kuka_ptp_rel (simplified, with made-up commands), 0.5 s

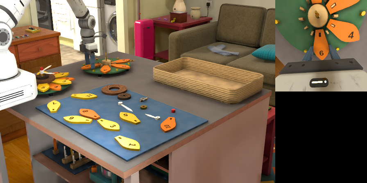R joints -12 49 97 0 34 28, 613 117 44, 0 0 -100, -26 -97 0, 52. Torso joints 546. Base. Camera -588 -1378 625, 67 65 -36, 69 -73 -2

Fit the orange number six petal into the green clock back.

PTP_REL {A1 -0.02, A2 0.43, A3 -0.01, A4 0.00, A5 -0.43, A6 0.02}
GRIP(64.2)
